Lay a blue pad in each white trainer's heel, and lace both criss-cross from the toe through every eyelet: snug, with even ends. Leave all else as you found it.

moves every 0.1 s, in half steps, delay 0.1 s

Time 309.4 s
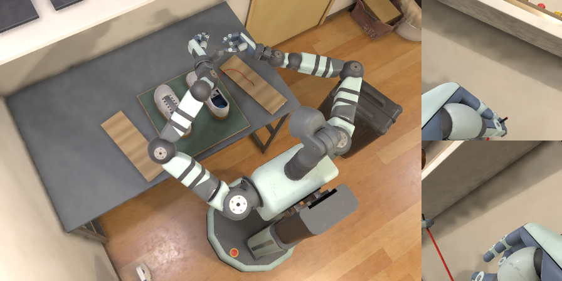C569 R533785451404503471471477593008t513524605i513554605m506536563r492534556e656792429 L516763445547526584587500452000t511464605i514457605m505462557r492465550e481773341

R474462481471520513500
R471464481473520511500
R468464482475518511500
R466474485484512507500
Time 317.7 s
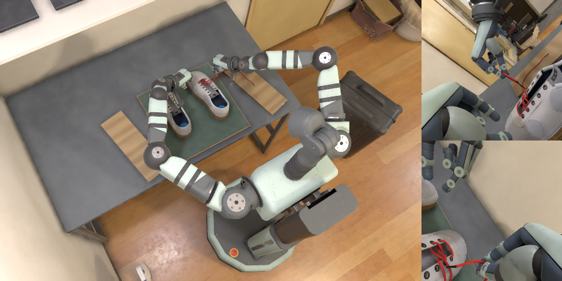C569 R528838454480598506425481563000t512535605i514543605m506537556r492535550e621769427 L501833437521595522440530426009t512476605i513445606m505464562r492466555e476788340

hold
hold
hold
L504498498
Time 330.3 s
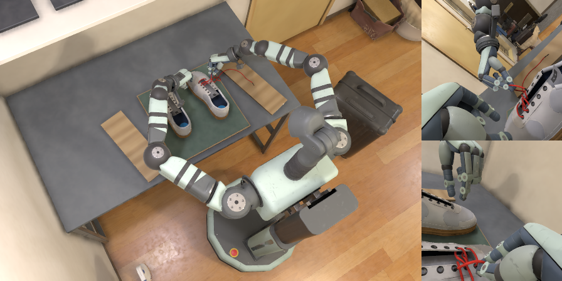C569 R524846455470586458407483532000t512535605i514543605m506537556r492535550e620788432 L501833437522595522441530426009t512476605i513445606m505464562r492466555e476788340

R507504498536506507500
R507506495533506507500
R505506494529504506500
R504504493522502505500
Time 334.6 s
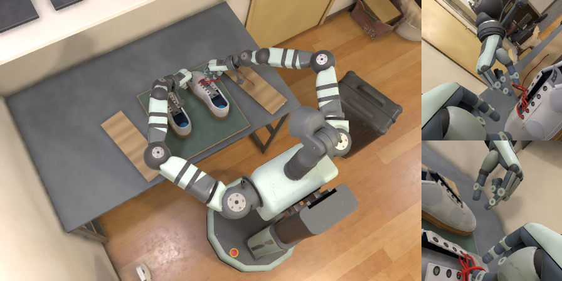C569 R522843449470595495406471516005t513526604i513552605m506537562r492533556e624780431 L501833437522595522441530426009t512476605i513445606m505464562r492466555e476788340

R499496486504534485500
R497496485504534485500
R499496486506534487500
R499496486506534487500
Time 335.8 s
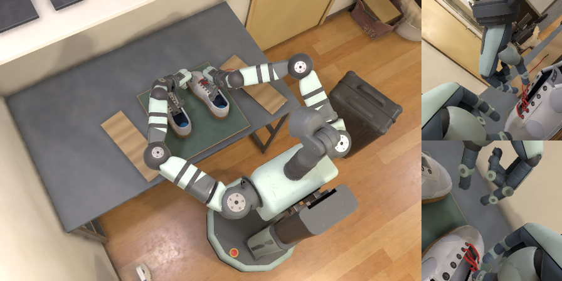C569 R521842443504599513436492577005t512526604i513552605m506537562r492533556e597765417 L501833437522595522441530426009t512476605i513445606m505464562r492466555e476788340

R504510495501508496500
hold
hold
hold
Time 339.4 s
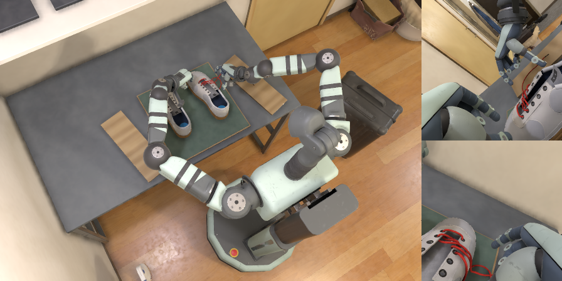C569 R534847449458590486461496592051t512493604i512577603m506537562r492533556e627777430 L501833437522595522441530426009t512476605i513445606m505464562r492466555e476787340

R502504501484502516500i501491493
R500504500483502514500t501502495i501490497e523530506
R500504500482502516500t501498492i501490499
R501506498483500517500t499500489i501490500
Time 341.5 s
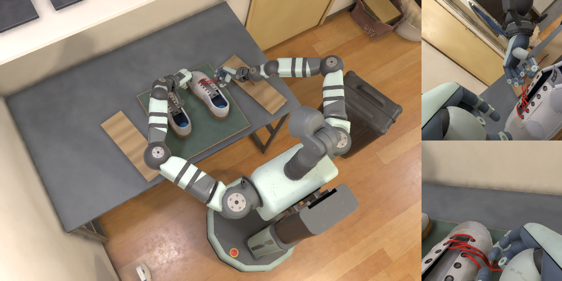C569 R531852448436569465462512592006t515525590i515552591m505536562r492534555e636790433 L501833437522595522441530426009t512476605i513445606m505464562r492466555e476788340

R498504490i500501500
R495508491
R494508492
R494508495
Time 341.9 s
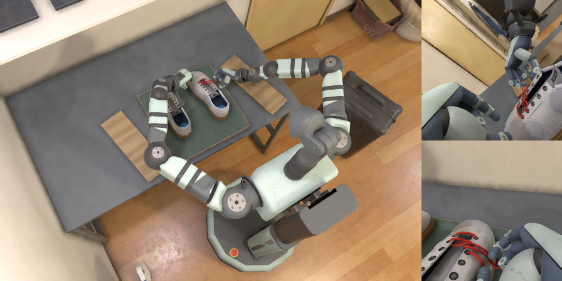C569 R530853447436569465462512592006t515526590i515553591m505536562r492534556e636790433 L501833437522595522441530426009t512476605i513445606m505464562r492466555e476788340

R495506493
hold
hold
R500500497
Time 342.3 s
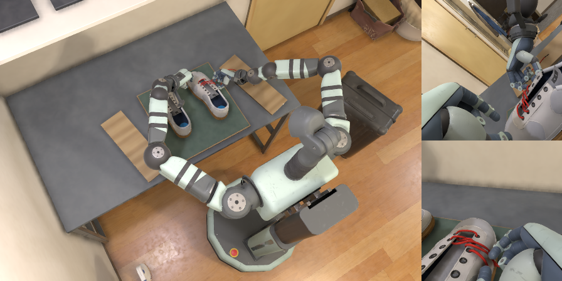C569 R529854447436569465462512592005t515527590i515553591m505536562r492534556e634791433 L501833437522595522441530426009t512476605i513445606m505464562r492466555e476788340

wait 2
Rt499500501
Rt500502500i500497500
Rt500504500i500495500
Rt500504500
Ri501495500
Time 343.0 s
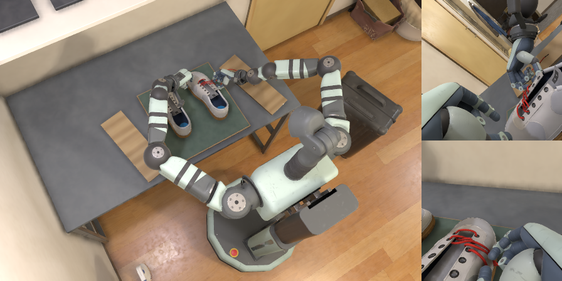C569 R529854446436569464462512592003t515528590i515551592m505536562r492534556e634791433 L501833437522595522441530426009t512476605i513445606m505464562r492466555e476788340

Rt500502500i501495500
Rt500503500i501495500
Rt500503500i500496500
Rt500504500
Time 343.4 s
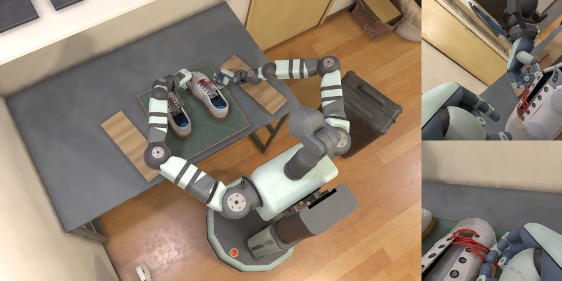C569 R529854446436569465462512592000t515531590i516545592m505536562r492534556e634791433 L501833437522595522441530426009t512476605i513445606m505464562r492466555e476788340

Rt500504500
Rt500500499i500499499
Rt501502498i501496497m500500499r500500499
Rt501504497i502494496m500500497r500500497
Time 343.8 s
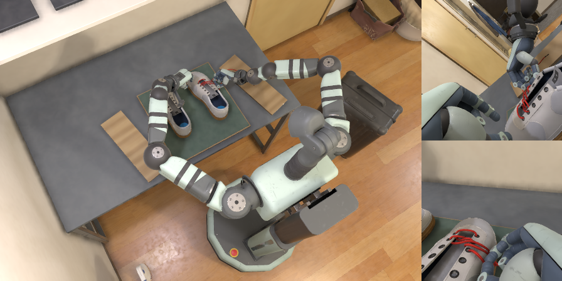C569 R529854447436569465462512592000t514534591i516543592m505536562r492534556e634791433 L501833437522595522441530426009t512476605i513445606m505464562r492466555e476788340

Ri501494497
Rm500500497
R501496498504498498500m500500497r500500498
R500492500512496495500r500500498
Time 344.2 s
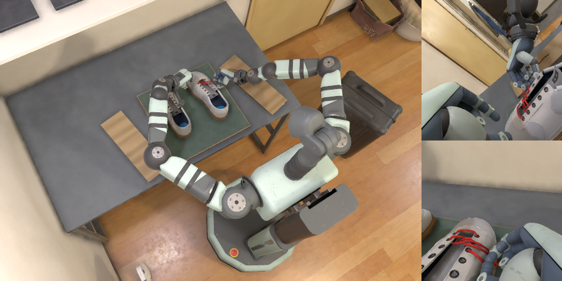C569 R529854447436569465462512592000t515533590i516543592m505536559r492534553e634791433 L501833437522595522441530426009t512476605i513445606m505464562r492466555e476788340

R500490500520494491500m500500497r500500498
R501490498526492490500r500500498
R500488497526492490500m500500497r500500498
R501490498523494491500r500501498
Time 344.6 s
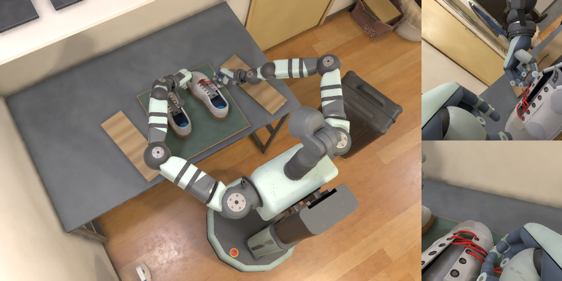C569 R529853447442577473458501591000t515533590i516543592m505537556r492534550e633788433 L501833437522595522441530426009t512476605i513445606m505464562r492466555e476788340

R500490500516496493500r500501498
R501496498508496496500m500501499
R501498498504498498500m500501499r500501498
R501498498m500501499
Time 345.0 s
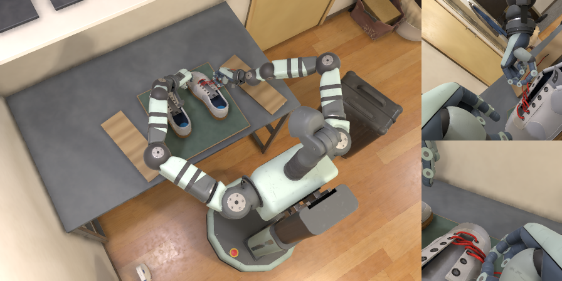C569 R529852447447582479455494589000t515533590i516543592m505537554r492535548e631785432 L501833437522595522441530426009t512476605i513445606m505464562r492466555e476788340

Rr500501499
hold
hold
R500498500503496500500
R500496503506490499500
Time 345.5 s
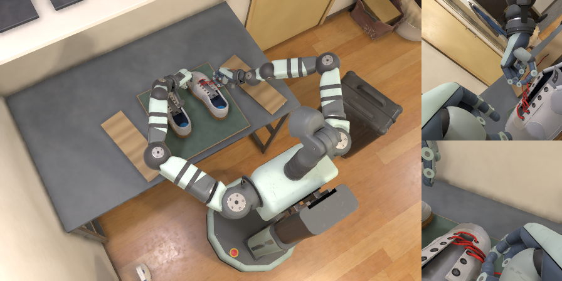C569 R529852447447582479455493589000t515533590i516543592m505538553r492536547e631785432 L501833437522595522441530426009t512476605i513445606m505464562r492466555e476788340

R498494506511482496500
R495492509515474494500
R494492511518470494500
R495492512521468494500e494502501
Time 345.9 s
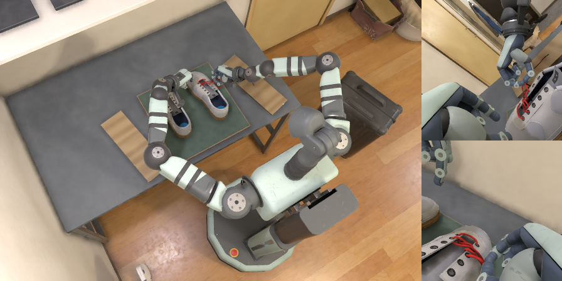C569 R528851449452585479442488580000t515533590i516543592m505538553r492536547e630784432 L501833437522595522441530426009t512476605i513445606m505464562r492466555e476788340

R492492509521468497500
R492494506520468501500
R492496504519468508500
R492498504518468512500
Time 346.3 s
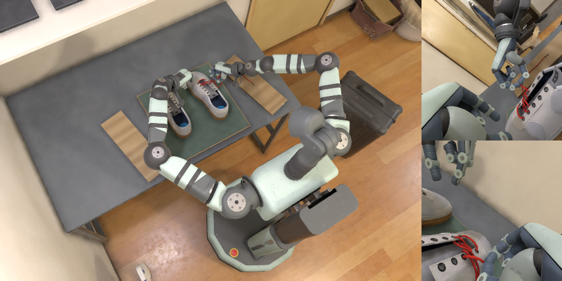C569 R527850451458589482425478562000t515533590i516543592m505538553r492536547e630784432 L501833437522595522441530426009t512476605i513445606m505464562r492466555e476788340

R492500504517468514500
R492498504517468514500
R492500501515468513500
R492500501517468514500
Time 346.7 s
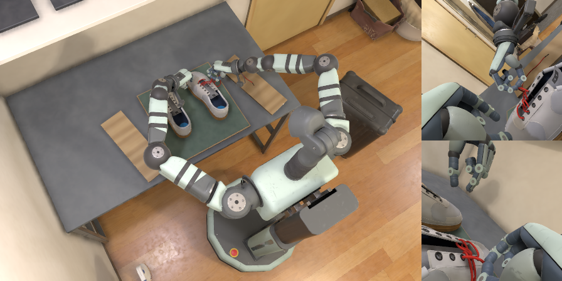C569 R524850452454587483416464540000t515533590i516543592m505538553r492536547e630788433 L501833437522595522441530426009t512476605i513445606m505464562r492466555e476788340

R490500502517468514500
R490498502517470514500
R490498500514472511500
R493498496511478512500
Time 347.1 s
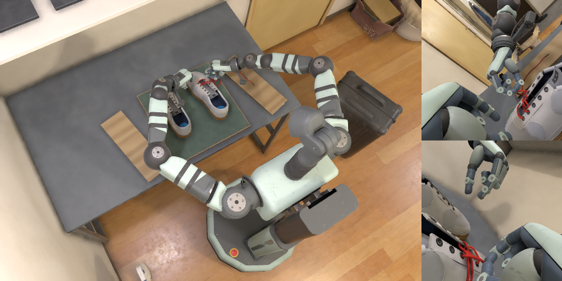C569 R522850453450585482414452516000t515533590i516543592m505538553r492536547e627792433 L501833437522595522441530426009t512476605i513445606m505464562r492466555e476788340

R496498489507484511500
R500496484502492510500
R501496483501494508500
R500496484502496507500
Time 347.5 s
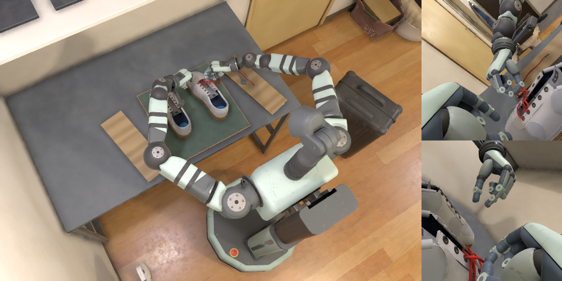C569 R521849451446582481416446505000t515533590i516543592m505538553r492536547e626795433 L501833437522595522441530426009t512476605i513445606m505464562r492466555e476788340

R499496489
hold
hold
hold
R504500498498504499500
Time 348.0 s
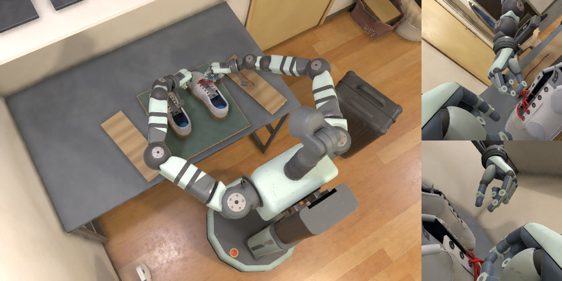C569 R521849450444581480418444503000t515533590i516543592m505538553r492536547e626796433 L501833437522595522441530426009t512476605i513445606m505464562r492466555e476788340

R504500498495508496500
R505498497490518490500
R507498495487524487500
R508498496487528484500
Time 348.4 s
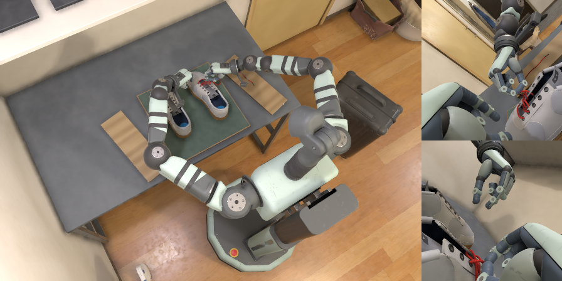C569 R521849450446582481416447511000t515533590i516543592m505538553r492536547e627794433 L501833437522595521441530426009t512476605i513445606m505464562r492466555e476788340

R510500498486530483500e511484499
R508498496484532484500
R508500496483532483500
R507498495483530483500
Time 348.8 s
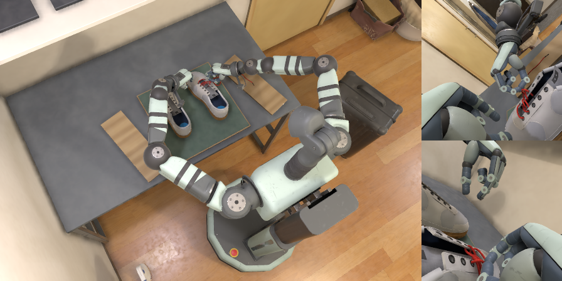C569 R523850449452586483416460537000t515533590i516543592m505538553r492536547e630790433 L501833437522595521441530426009t512476605i513445606m505464562r492466555e476788340

R507498495482530485500
R507500495480530486500
R507500495480530486500
R505500494480530486500
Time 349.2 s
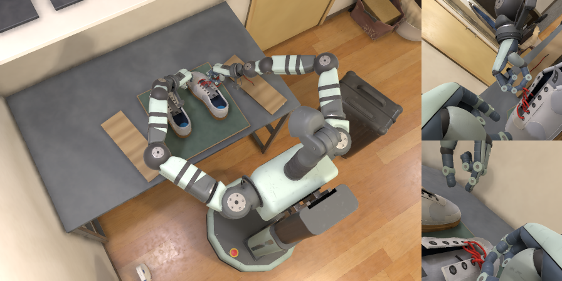C569 R525850449457588480423476559000t515533590i516543592m505538553r492536547e629786432 L501833437522595522441530426009t512476605i513445606m505464562r492466555e476788340

R505498494479528488500
R505500494479528488500
R505500494480526489500
R504500495485520490500
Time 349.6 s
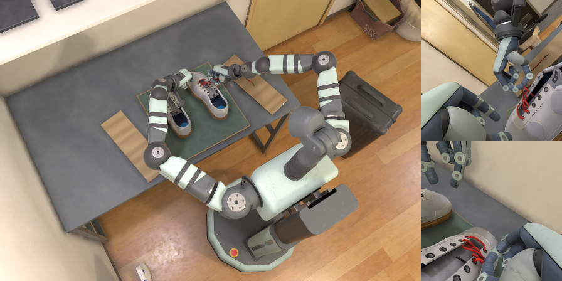C569 R525850447461589475435493576000t515533590i516543592m505538553r492536547e626782432 L501833437522595522441530426009t512476605i513445606m505464562r492466555e476788340

R503498497489514494500
R503498497
hold
hold
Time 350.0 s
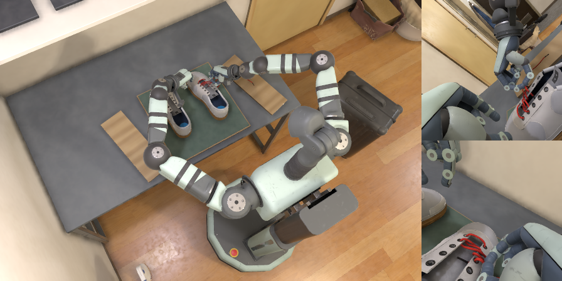C569 R526850447462588473442500581000t515533590i516543592m505538553r492536547e624780431 L501833437522595522441530426009t512476605i513445606m505464562r492466555e476788340

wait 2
Rt500502498i500499498m500500502r500499502
Rt500496499i499506499m500499506r500499504
Rt500492500i499511500m500499505r500498508
Rt500492501m500499507
hold
